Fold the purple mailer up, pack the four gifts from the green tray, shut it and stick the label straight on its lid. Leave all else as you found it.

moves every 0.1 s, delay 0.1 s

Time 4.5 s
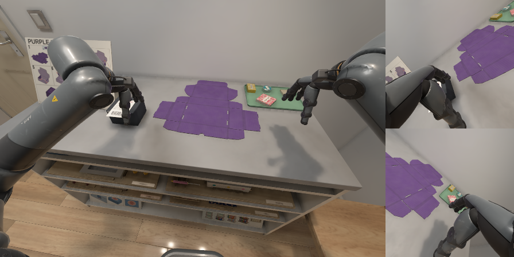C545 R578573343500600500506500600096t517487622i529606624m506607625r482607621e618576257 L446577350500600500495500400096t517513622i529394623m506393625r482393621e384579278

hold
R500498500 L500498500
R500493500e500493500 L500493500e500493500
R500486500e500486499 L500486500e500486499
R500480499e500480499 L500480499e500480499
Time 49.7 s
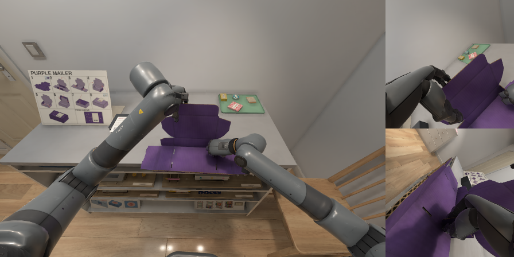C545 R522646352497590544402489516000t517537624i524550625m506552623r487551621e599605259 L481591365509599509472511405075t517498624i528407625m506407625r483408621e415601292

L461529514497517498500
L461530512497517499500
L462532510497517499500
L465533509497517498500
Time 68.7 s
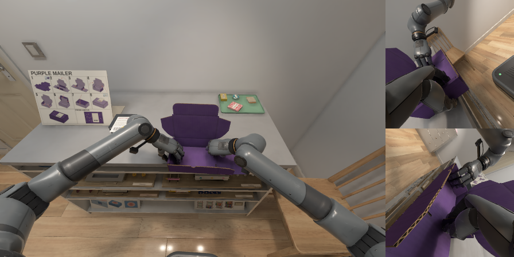C545 R522646352497590544402489516000t516537624i524550625m506552623r487551621e599605259 L470644345500600500400500507034t517468624i527418625m506417625r485422621e394595280

Lt500497500
L499502503t500497500
Lt500497500
Lt500497500r500501500
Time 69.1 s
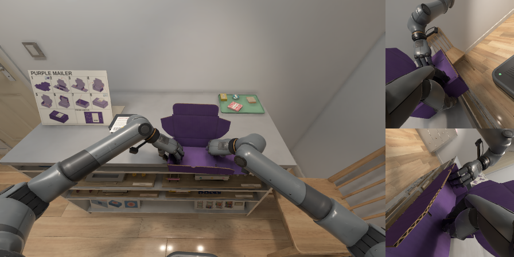C545 R521646352497590544402489516000t516537624i524550625m506552623r487551621e599605259 L470644345500600500400500507030t517465624i527418625m506417625r485422621e394595280

Lt500497500r500501500
L499502504t500497500
Lt501495498i500504500m500502500
Lt502485494i499510499m500506499r500503499
Lt503477489i499516498m500508499r500505499
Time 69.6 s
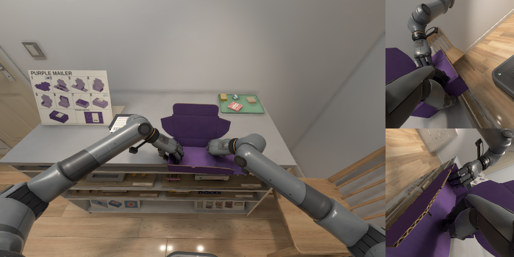C545 R522646352497590544402489516000t516537624i524550625m506552623r487551621e599605259 L470644345500600500400500507026t517461623i527419625m506418625r485421621e394594280

Lr500505499
Lt503478490i499514498m500507499
Li499514497r500504500
hold
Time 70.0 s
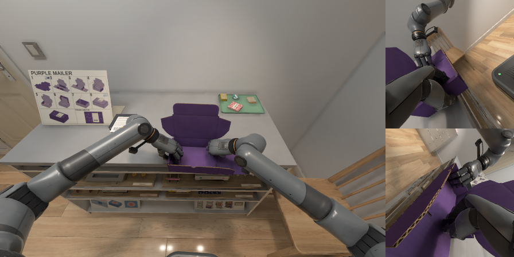C545 R522646352497590544402489516000t516537624i524550625m506552623r487551621e599605259 L470644345500600500400500507020t517459622i526422625m506422624r485424621e394594280

Lr500504500
L502500503t503478490i499512498r500505499
L504499504
L504498504
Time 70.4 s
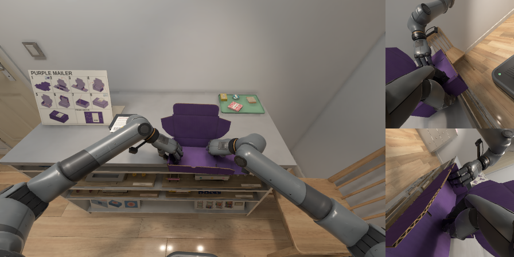C545 R522646352497590544402489516000t516537624i524550625m506552623r487551621e599605259 L470644345499600500400499507019t517459622i526424624m506423624r485425621e394594280

L504498504499500499500
Lm500503499
Lr500503500
hold
hold
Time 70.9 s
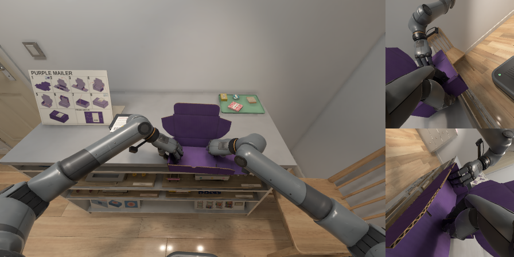C545 R522646352497590544402489516000t516537624i524550625m506551623r487550621e599605259 L470643345500600499400500507017t517459623i526425624m506425624r485426621e394594280

hold
L504501504
L504500504
Li500509498
hold
L503500504
Lr500502500
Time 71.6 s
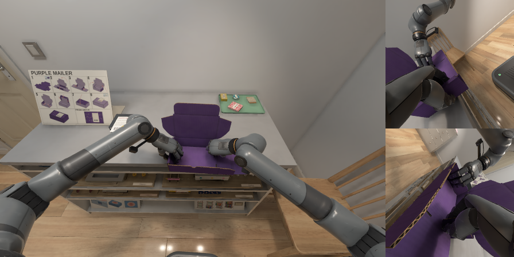C545 R522646352497590544402489516000t516537624i524550625m506551623r487550621e599605259 L470643345500600499400500507017t517459623i526426624m506425624r485426621e394594280

hold
hold
hold
L504500503
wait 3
L503500504
hold
hold
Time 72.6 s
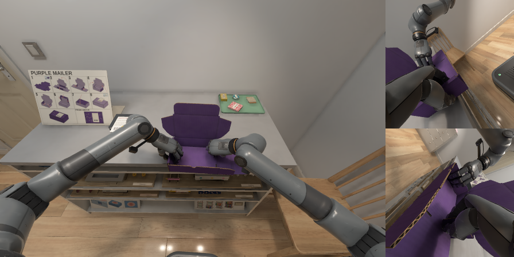C545 R522646352497590544402489516000t516537624i524550625m506551623r487550621e599605259 L470643345500600499400500507017t517459623i526426624m506425624r485426621e394594280

Li500509499
Li500509499
L504500503i500509498
Li500509498
Li500509498
L504500504i500509498
Li500509498
Li500508498
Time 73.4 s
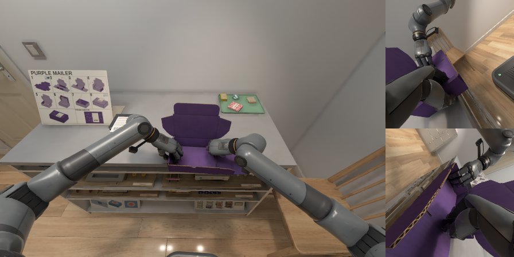C545 R522646352497590544402489516000t516537624i524550625m506551623r487550621e599605259 L470643345500600499400500507017t517459623i526426624m506425624r485426621e394594280

Li500508499
Li500508499
Li500508499
Li500509498
L503499503i500509498r499502499
L502499504i500508498r499502499
hold
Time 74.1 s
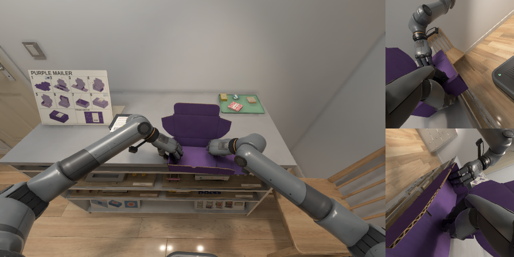C545 R522646352497590544402489516000t516537624i524550625m506551623r487550621e599605259 L470643345500600500400500507016t517458622i526426624m506425624r485426621e394594280

L501500504t503479490r500503499
L501499504t503478490i500510498m500504499r500504499
L501499504i500511499r500504499
Lt502479491i500511498r500504499
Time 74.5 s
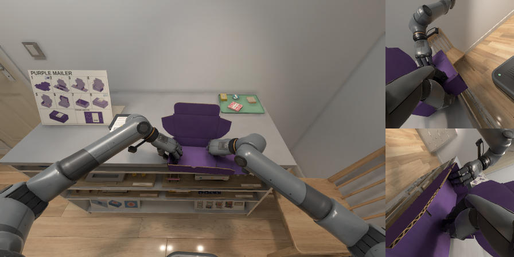C545 R522646352497590544402489516000t516537624i524550625m506551623r487550621e599605259 L469643345500600499400500507015t517457622i526426624m506425624r485426620e394594280

Li500510498r500504500
Li500511498m500504499r500504500
Li500510498r500504499
Lt503480491i500510498r500504499
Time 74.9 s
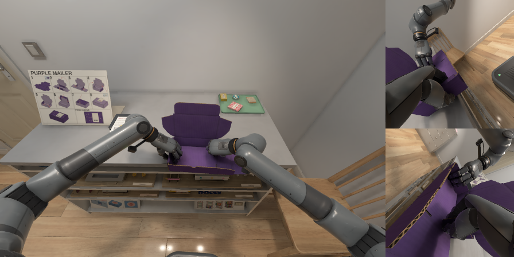C545 R522646352497590544402489516000t516537624i524550625m506551623r487550621e599605259 L469643345500600499400500507013t517456622i526427624m506426624r485427621e394594280

Li500509498r500504499
Li500509498r500504499
Li500509498r500504499
Li500509499r500504499
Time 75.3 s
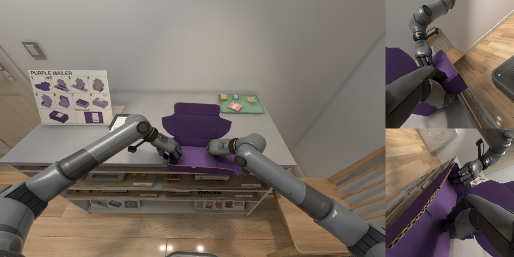C545 R522646352497590544402489516000t516537624i524550625m506551623r487550621e599605259 L469643345500600499400500507012t517456622i526427624m506427623r485428620e393594280

Lt503479490i500510498m500504499r500504499
Lt503479491i500510498r499504500
L502500504i500510498r499504500
L501500504i500510498r499503499
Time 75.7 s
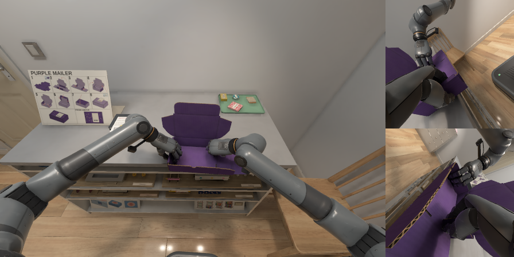C545 R522646352497590544402489516000t516537624i524550625m506551623r487550621e599605259 L469643345500600499400500507011t517455622i526428624m506427623r485429620e394594280

Li500509498r500504499
L501500504t503479490i500510498m500504499r500504499
L500500504i500511498m500505499r499504499
Lt503480491i500511498r499504499
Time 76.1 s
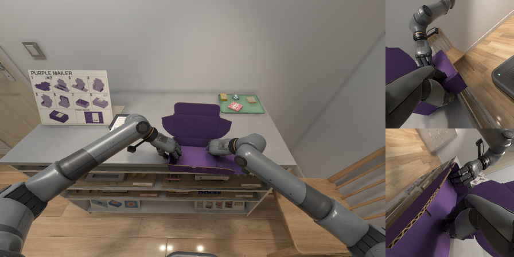C545 R522646352497590544402489516000t516537624i524550625m506551623r487550621e599605259 L468643345500600499400500507008t517453622i526429624m506428623r485429620e393594280

L501501504i500510498r499504499
Li500510497r499504499
Lt503481491i500510497m500504499r499504499
Li500509498r499503500
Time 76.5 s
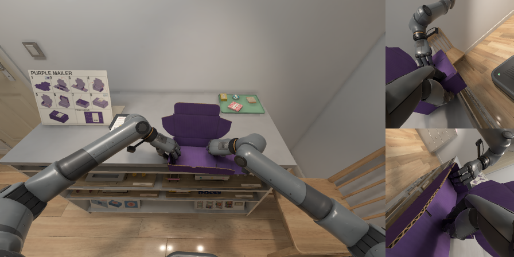C545 R522646352497590544402489516000t516537624i524550625m506551623r487550621e599605259 L468643345500600499400500507004t517452622i526431624m506430623r485431620e393594279

Li500509498r499503500
Li500509498r499503500
Lt503482492i500509498r499504499
L502501503t502486495i501506499m500502500r499503499
L501502503t501490496i501504499m500501500r499503499
L501503504t501492497i501503499m500500501r499502500
L501504504t501493497i501502499r499502500
L501504504t501494498i501502500m500499500r499501500
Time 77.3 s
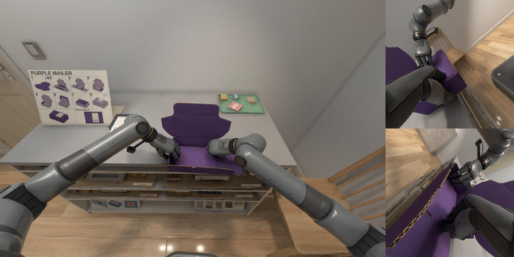C545 R522646352497590544402489516000t516537624i524550625m506551623r487550621e599605259 L468644345500600499400500507005t517452623i526431624m506430624r485431620e393594279

L501504503t501494498i501501500r499502500
L501504503t501495498i501501500r499502500
L501505503i501502500m500501500r499502500
Li501502500r499502499
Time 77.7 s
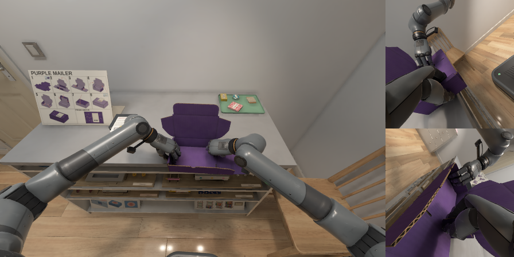C545 R522646352497590544402489516000t516537624i524550625m506551623r487550621e599605259 L468644345500600500400500507007t517453623i526430624m506429624r485431621e393594279

Lt500495498i501502500
Li501501500r499502500
Li501501500r499501500
Lt500495499i501501500r499501500
L502504503t500498500
L503504503t500500499i500500499r500500499
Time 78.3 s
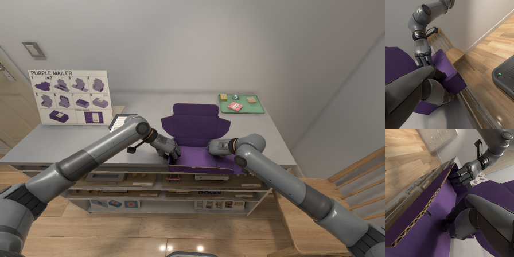C545 R522646352497590544402489516000t516537624i524550625m506551623r487550621e599605259 L468644345500600500400500507007t517453623i526430624m506430624r485431621e393594279

L504504503t500501499i500499500m500499500r500499500
L505503503t500501499i500497500m500497500r500498500
L505503503t500501499m500496500r500497500
L505503503t500501499i500496500m500496500r500496500
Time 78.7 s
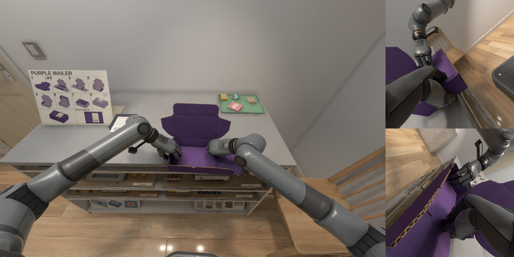C545 R522646352497590544402489516000t516537624i524550625m506551623r487550621e599605259 L469644345500600500400500507013t517458623i526429624m506428624r485430620e394595280

L504502503i500499500m500499500r500498500
L504502503m500501500r500501500
L504492503t501504499i500501500r500501500
L503478503t501511499i500502500m500502500r500502501
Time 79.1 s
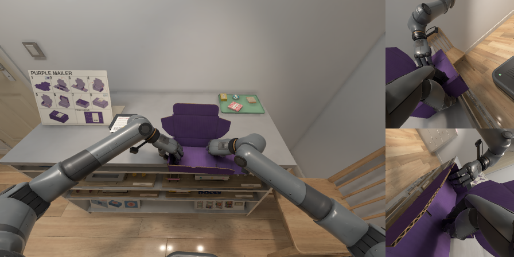C545 R522646352497590544402489516000t516537624i524550625m506551623r487550621e599605259 L470644345500600499400500507020t516463624i526427624m506427624r485428620e394595280

L502467503t501512499i500503500m500503500r500502501
L501464504i500504501m500504501r500504500
L503472508t500503501i500504501m500504501
L508486514i500503500m500503500r500502500
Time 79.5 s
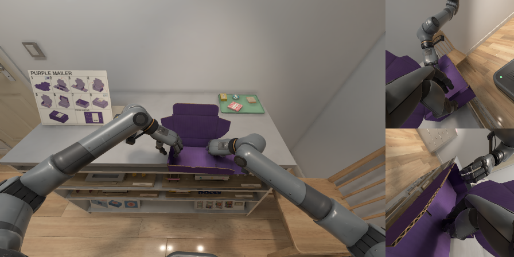C545 R522646352497590544402489516000t516537624i524550625m506551623r487551621e599605259 L471631345500600500400500507028t517475623i526430624m506429624r485430621e393591282

L512497517t500498501m500502500
L513502519
L510505515
L505509509
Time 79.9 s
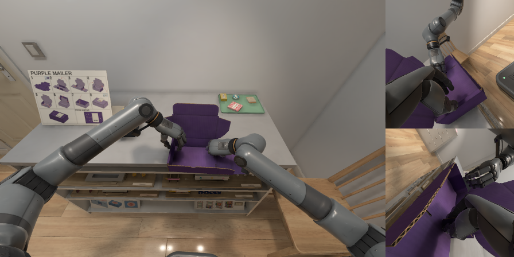C545 R521646352497590544402489516000t516537624i524550625m506551623r487551621e599605259 L475627350500600499400500507025t517474624i525433625m506433625r486432621e397590288

L501508505
L500505503500500500500
L500503503
hold
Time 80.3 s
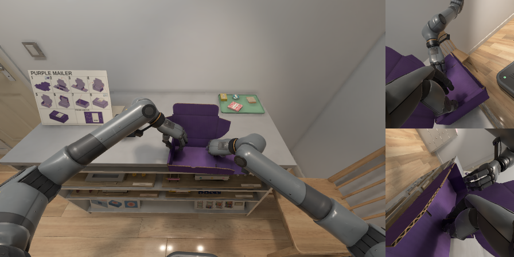C545 R522646352497590544402489516000t516537624i524550625m506551623r487551621e599605259 L477629351500600500400500507024t517473624i525433624m506433625r486432621e399591289

hold
L500504503
L500507503
L500509504
L501509504
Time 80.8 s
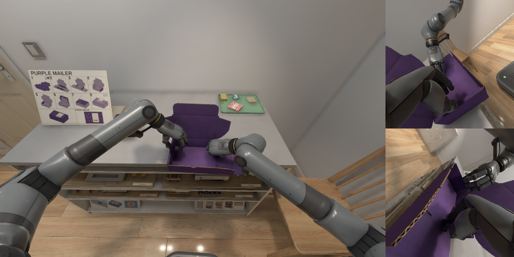C545 R522646352497590544402489516000t516537624i524550625m506551623r487551621e599605259 L476630351500600500400500507025t517474624i525433624m506433625r486432621e398591288

L501512503
L501514503t499499500
L500516503
R502521501 L501517503
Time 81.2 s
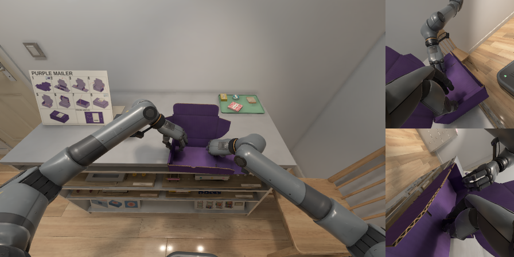C545 R522646353497589545402489516000t516537624i524550625m506551623r487551621e599605260 L477631352500600501400500507026t517475624i525433624m506433625r486432621e399591289

L501517503t499498500
L501518503498501499500
Lt499497500
R502522501
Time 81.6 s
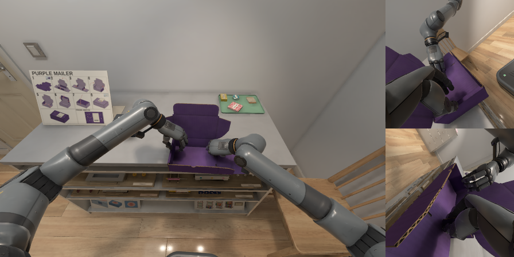C545 R522646353497589545402489516000t516537624i524550625m506552623r487551621e599605260 L477631352499600501400498507026t517475624i525433624m506433625r486432621e399591289

Lt499496500
hold
L500504506499500500500t499497500i500498500m500498500r500498500
L500505505499500499500t499501500i500495500m500495500r500495500
L501506504498501497500t500499499i500499500m500499499r500499500
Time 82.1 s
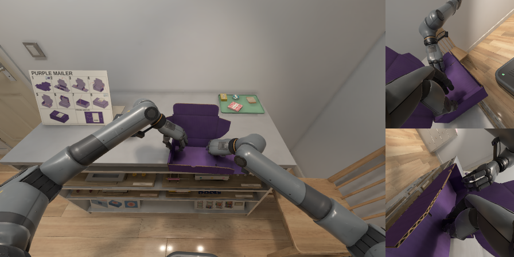C545 R522646353497589545402489516000t517537624i524550625m506551623r487551621e599605260 L476630352497600502400497507026t516474624i525432624m506432625r485431621e399591289

L500506500497501497500t500504499i500496500m500496500r500496500
R502521501 L497504499t501501500i500500501m500499500r500500499
L495502498498500498500t502507500i500495500m500495500r500495500
L495501498t502504500i500499500m500499500r500499500
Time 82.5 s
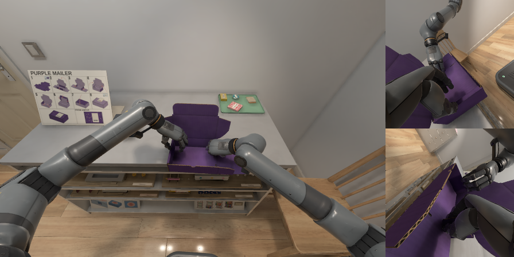C545 R521646352497590544402489516000t517537624i524550625m506552623r487551621e599605259 L476631351500600499400500508032t516477623i526428625m506428625r485428621e398591288

L495505499t501507500i500496500m500496500r500495500
L497511500499500499500t500503500i500497500
L499519502
L500527502
